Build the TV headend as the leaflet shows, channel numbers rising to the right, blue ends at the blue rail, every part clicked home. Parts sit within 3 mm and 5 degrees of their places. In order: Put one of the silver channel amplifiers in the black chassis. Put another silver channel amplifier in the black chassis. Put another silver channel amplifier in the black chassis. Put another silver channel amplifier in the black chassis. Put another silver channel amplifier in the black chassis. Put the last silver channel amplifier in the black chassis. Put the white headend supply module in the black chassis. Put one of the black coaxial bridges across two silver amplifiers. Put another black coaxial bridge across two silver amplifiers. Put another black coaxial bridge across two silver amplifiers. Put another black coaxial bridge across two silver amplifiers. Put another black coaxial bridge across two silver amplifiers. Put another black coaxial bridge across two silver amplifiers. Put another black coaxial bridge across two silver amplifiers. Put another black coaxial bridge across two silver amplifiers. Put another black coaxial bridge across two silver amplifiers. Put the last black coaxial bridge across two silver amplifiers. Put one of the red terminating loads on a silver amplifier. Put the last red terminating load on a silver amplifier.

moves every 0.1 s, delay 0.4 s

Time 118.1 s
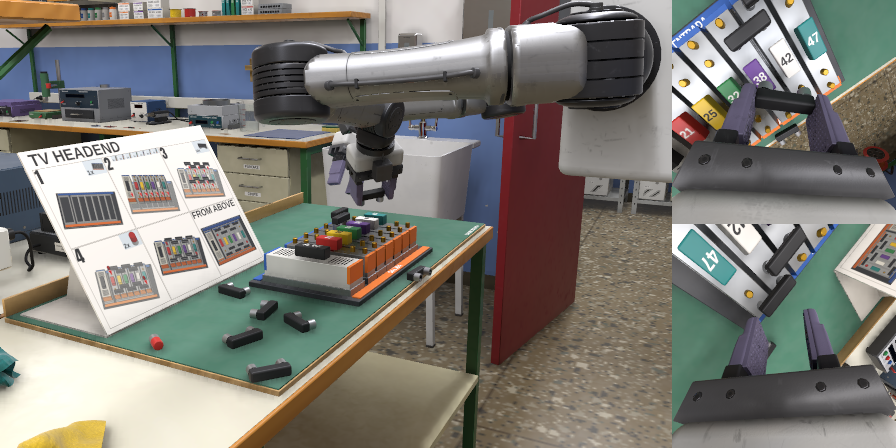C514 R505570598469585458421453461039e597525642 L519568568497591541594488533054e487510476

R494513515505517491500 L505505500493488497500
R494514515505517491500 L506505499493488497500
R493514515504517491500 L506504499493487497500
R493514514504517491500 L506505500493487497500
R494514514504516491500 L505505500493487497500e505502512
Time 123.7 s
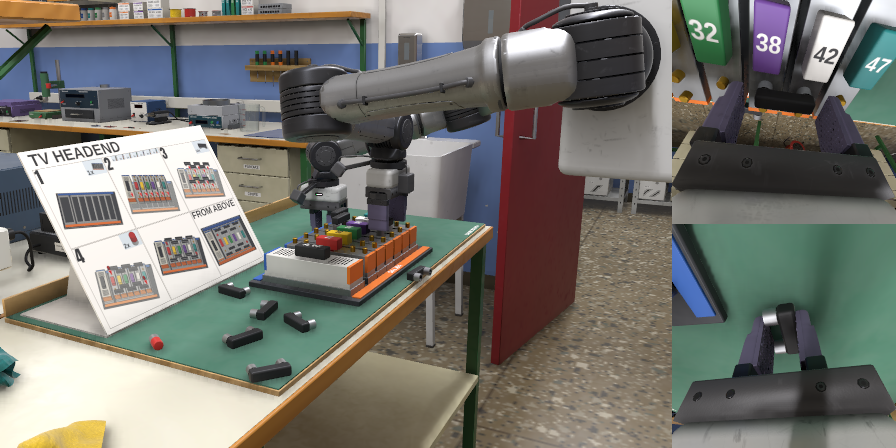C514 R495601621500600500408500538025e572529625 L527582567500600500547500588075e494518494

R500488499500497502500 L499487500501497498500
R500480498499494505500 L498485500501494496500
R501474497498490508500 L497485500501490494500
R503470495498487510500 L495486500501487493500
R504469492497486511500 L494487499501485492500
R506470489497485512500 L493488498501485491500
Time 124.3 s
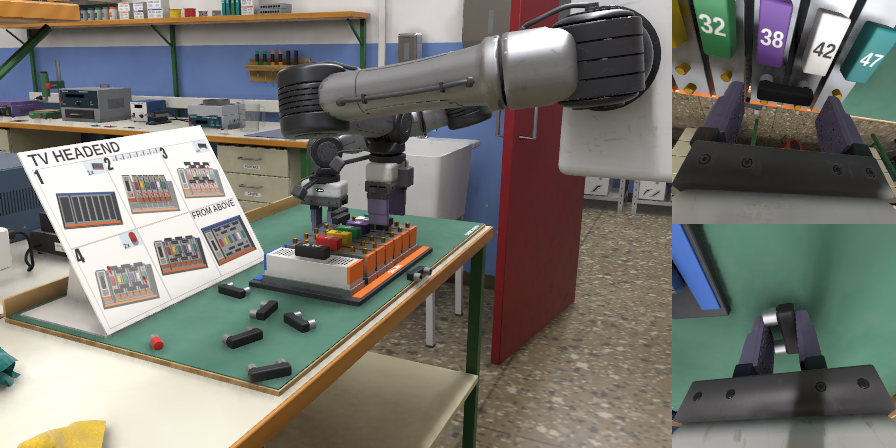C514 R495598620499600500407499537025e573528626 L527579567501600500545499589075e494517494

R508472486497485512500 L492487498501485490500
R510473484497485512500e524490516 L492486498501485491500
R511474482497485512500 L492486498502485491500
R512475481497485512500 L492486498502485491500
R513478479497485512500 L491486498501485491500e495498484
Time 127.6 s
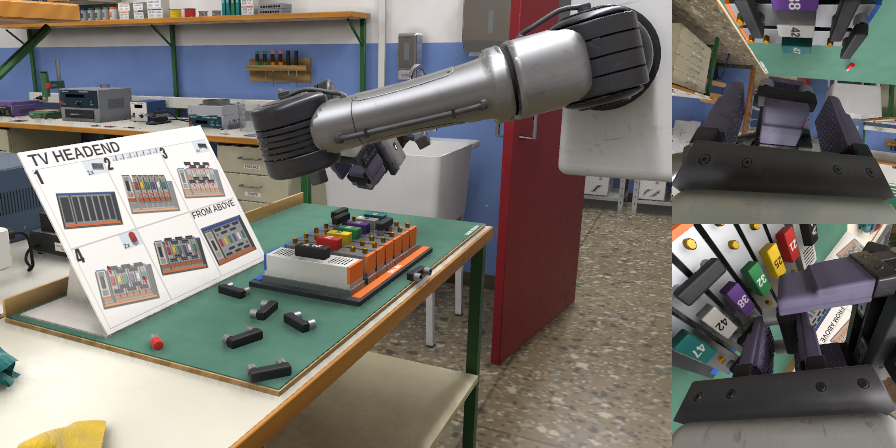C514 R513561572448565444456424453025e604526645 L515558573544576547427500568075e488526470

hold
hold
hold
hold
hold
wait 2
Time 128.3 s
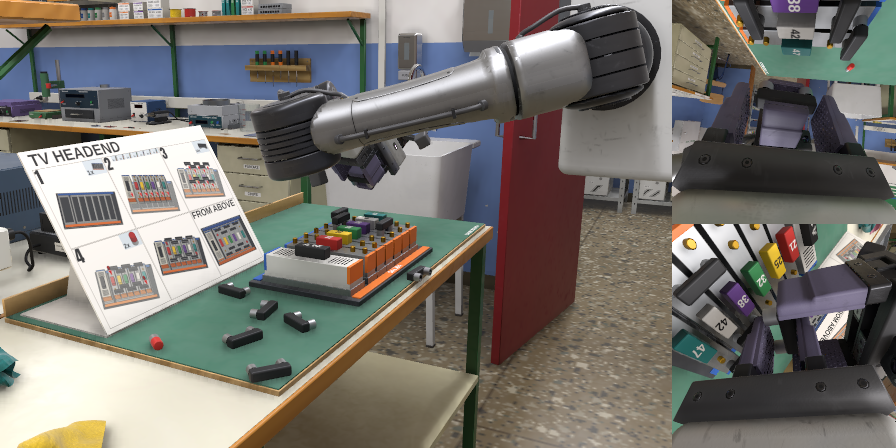C514 R513561572448565444456424453025e604526645 L515558573544576547427500568060e489526470

hold
hold
R499500500500500500512
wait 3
R500500500
hold
R501499501
R504496503 L499501499
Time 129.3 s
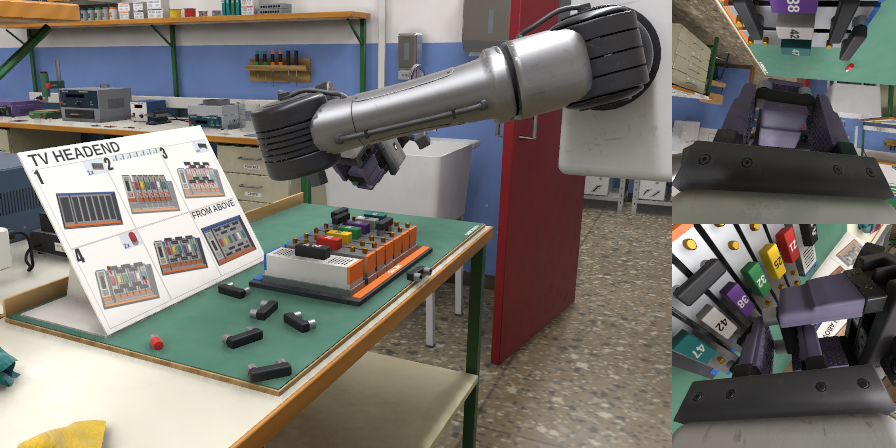C514 R513561572448565444456424453026e604526645 L514558573544576548426500568054e489526470

R507492507 L498503497
R511489512 L498505496500502501500
R514488515 L499507496499505503500
R514491516 L503508497499509506500
R513496515 L508507498499513508500
R512499514 L511507499498516509500e500492513
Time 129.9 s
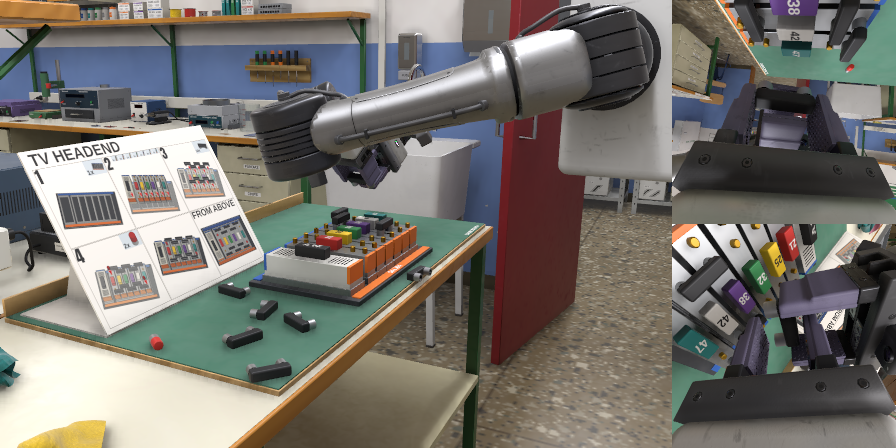C514 R515559573448565444456424453037e606525646 L514559573544576547427500568054e489526469

R512501515 L512507500498517510500
R512501515 L512506501498516510500
R512501515 L513506500499516510500
R512501515 L513507500499517510500
R512502515 L512507501498517510500
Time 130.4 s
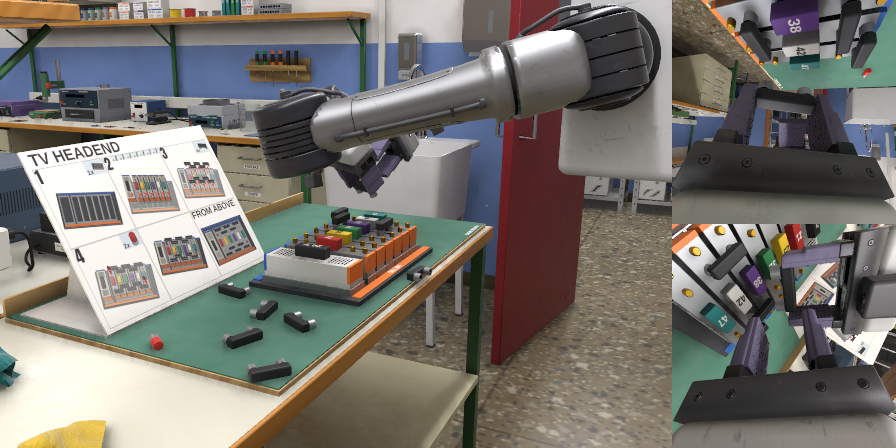C514 R522555582448564444456424453037e616522649 L517563571543582537441494581054e489525472

R512502514e516494502 L512505502498517510500
R512501514 L512506501498517510500
R512501515 L512506501498517510500
R512502515 L511506501498516509500
R511502515 L511506501499516509500
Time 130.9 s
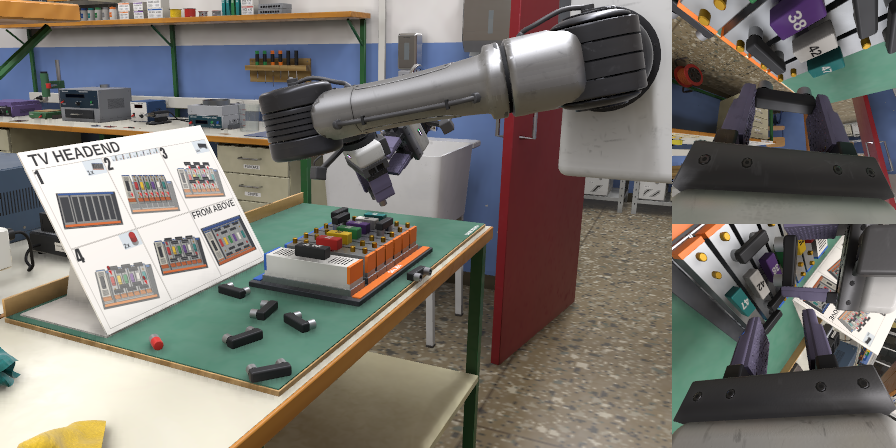C514 R528556590448565444456424453037e626521651 L524567571536591522471488595054e490522481

R511502515 L511507501499517510500
R512502514 L511507502499517510500
R512502515 L510507502498517510500e507490518
R512502515 L510507502498516510500
R511502515 L509508501499516510500
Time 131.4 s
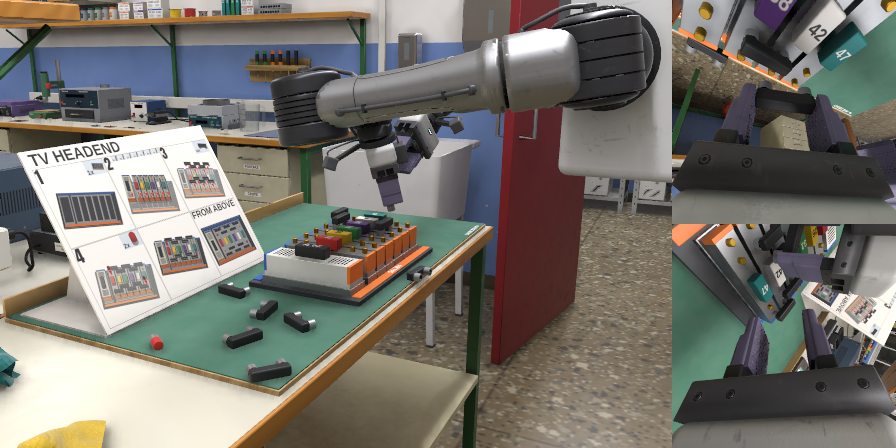C514 R534557597448564444456424453037e635519651 L529569572525596510500489599054e493519490

R511502514 L507510501499514509500
R510501512 L505510501499511507500
R507501509 L503508501499507504500
R504501505 L501505500
L500503499500501500500
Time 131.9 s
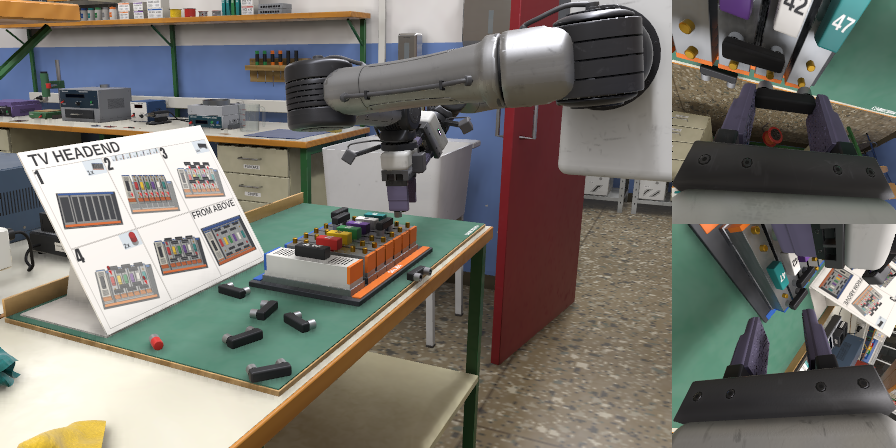C514 R540558605448565444456424453037e643517651 L535573573509600502533495594054e496515500

hold
L500500500
hold
hold
L500502500499500500500
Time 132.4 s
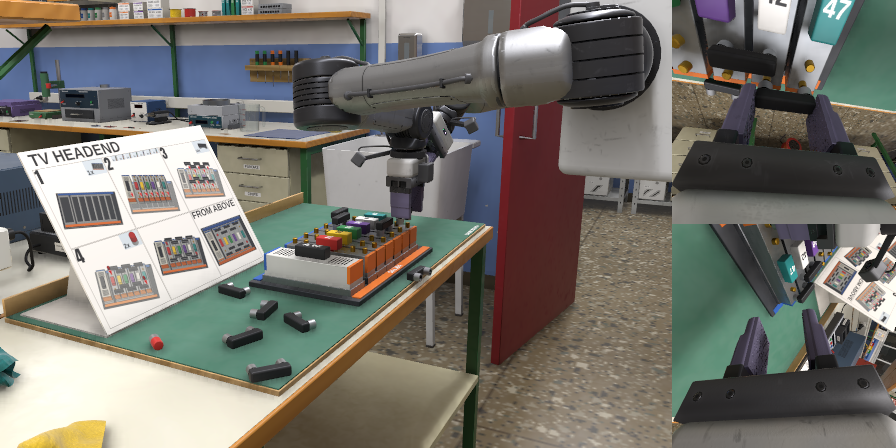C514 R544558610448565444456424453037e647517651 L537578573500600500547500588054e498515503

L500505501
L500506501
L500507500
L500509500
L500514500
L500514500
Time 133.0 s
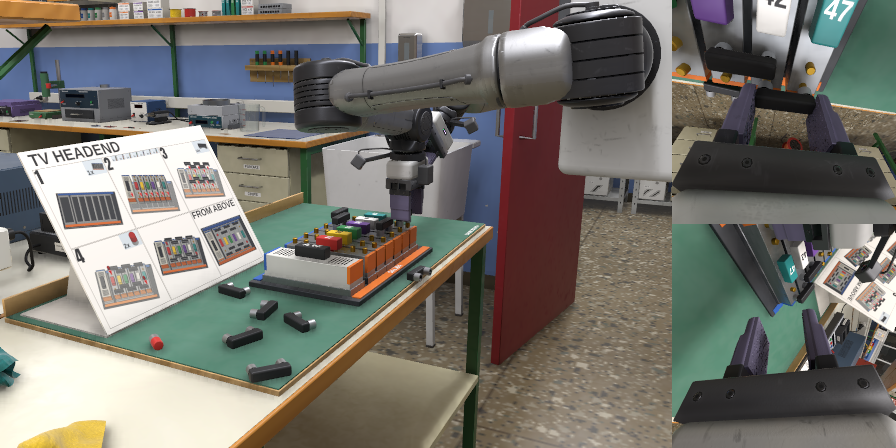C514 R544558610448565444456424453037e647517651 L537579573500600499547500588054e498516503

L500515500
hold
L500512500
L500504500
L500499500
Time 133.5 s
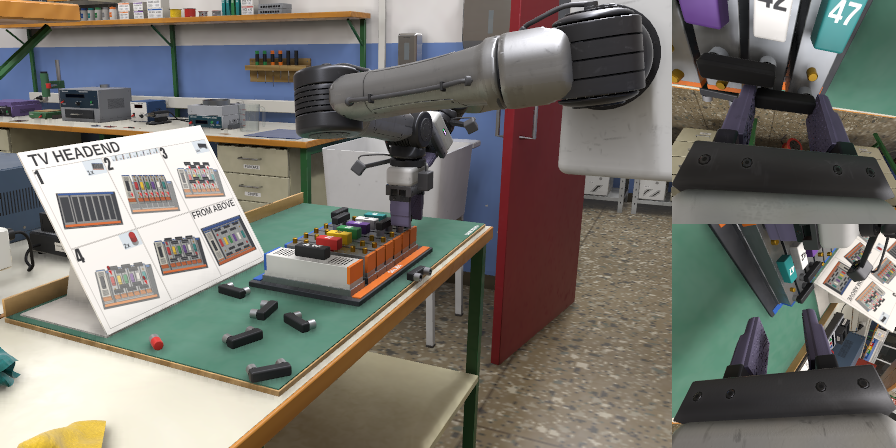C514 R543558610448564444456424453037e647516651 L537582573501600500547500588054e499518503

L500498500
hold
hold
hold
hold
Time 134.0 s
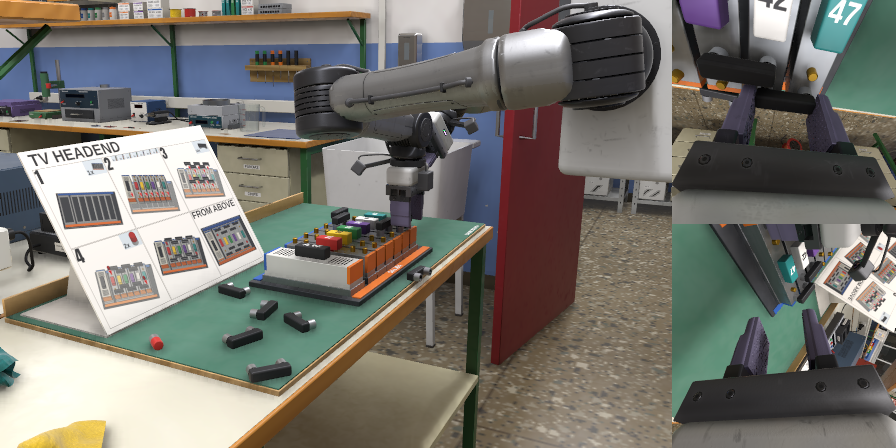C514 R544559610448565444456424453037e647517651 L537582573501600500547500588054e499518503

hold
L500496501
hold
hold
L500500500500500500500
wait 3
R500500500500500500495 L500500500500500500510
L500500500500500500509
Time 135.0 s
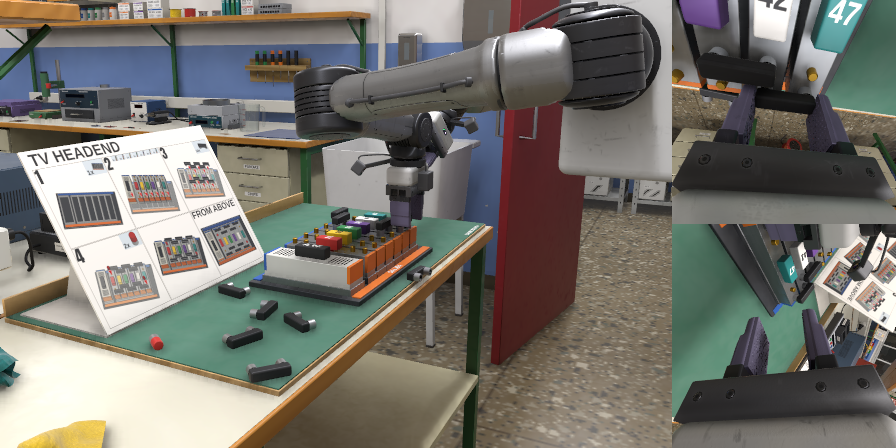C514 R544558610448565444456424453037e647516651 L537582573501600500547500588054e499518503

hold
hold
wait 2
L500498500
R500501496500502499500 L499493500
R501502490500505497500 L498486498500498499500
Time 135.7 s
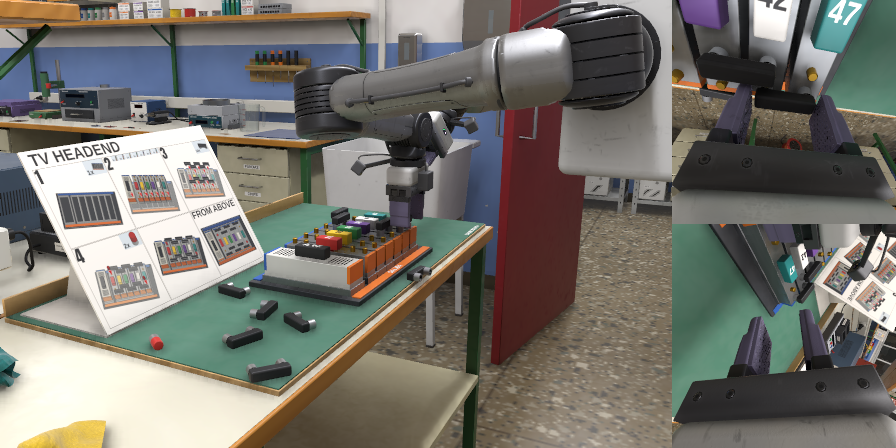C514 R544558610448565444456424453032e647516651 L537582573501600500547500588063e499518503

R501504482501509493500 L495478492500494497500
R501505476501513491500 L490474484500491495500
R501506472501515490500 L485476476501488493500
R501507471501515489500 L481481470501485491500
R501509471501515489500 L479487466501485491500e482497454
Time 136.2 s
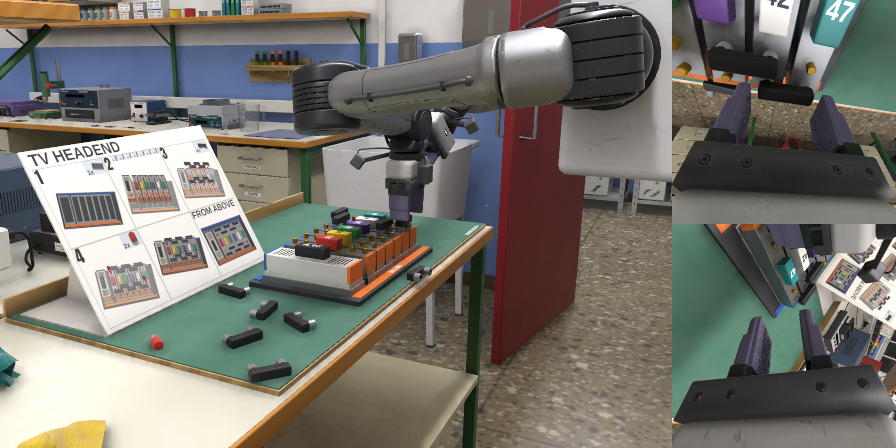C514 R544559607448567447451425455032e647516651 L536577573502600500545499589063e498517502

R500509472501516489500 L478490465501485491500
R498511473501516489500 L477492465501485491500
R496513474501516489500 L477494465501485491500
R495514474501515489500 L477495464501485491500
R494514475501515489500 L476496464502485491500
